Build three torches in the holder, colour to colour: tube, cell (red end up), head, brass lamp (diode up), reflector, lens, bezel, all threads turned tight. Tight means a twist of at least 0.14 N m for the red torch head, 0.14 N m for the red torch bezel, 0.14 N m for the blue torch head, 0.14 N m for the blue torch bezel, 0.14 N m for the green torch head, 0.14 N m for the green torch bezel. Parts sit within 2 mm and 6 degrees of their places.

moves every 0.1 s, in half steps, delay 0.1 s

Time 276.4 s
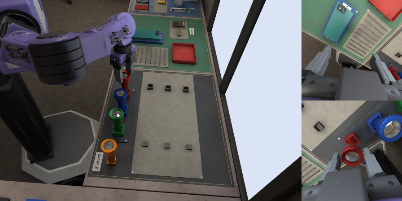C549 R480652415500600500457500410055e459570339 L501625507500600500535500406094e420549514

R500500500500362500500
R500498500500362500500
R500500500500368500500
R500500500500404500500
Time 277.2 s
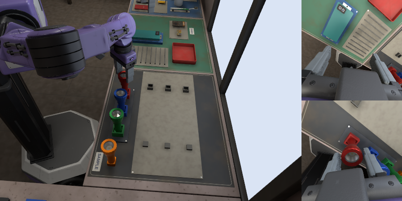C549 R480652415500600500569500428055e458567340 L501626507500600500535500406094e420549514

hold
R500500500500544500488
R498500499500588500500
R498500499500622500500e501514494
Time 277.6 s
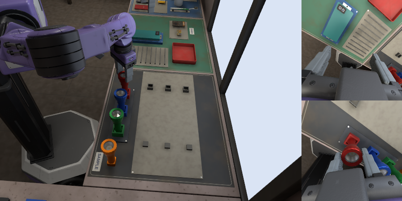C549 R480652415500600500561500421048e458567340 L501626507500600500535500406094e420549514

R500500500500634500500
R500500500500636500493
R499500502500638500504
R499500502500638500500
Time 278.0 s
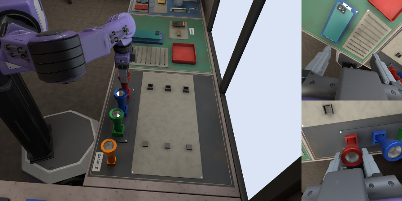C549 R480652415500600500491500400048e458569339 L501626507500600500535500406094e420549514

R499500502500640500500
R500500500500640500500
R500500500500640500500
R500500500501638498500
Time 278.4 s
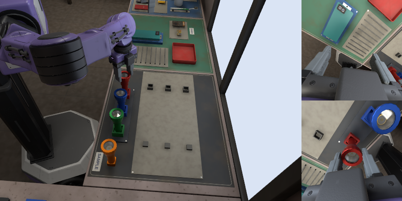C549 R480652415500600499423500437048e459570339 L501625507500600500535500406094e420549514

R500500500501638498500
R499500502501638498500
R499500502501638498500
R500500500501638498500
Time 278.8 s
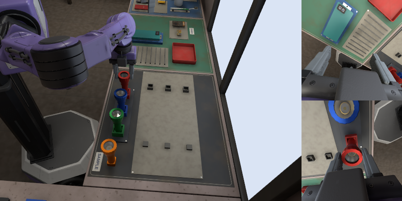C549 R480652415500600499401500510048e459572338 L501625507500600500535500406094e420549514

R500500500500638500500
R500500500500640500500
R500500500500640500500
R500500500501640498500
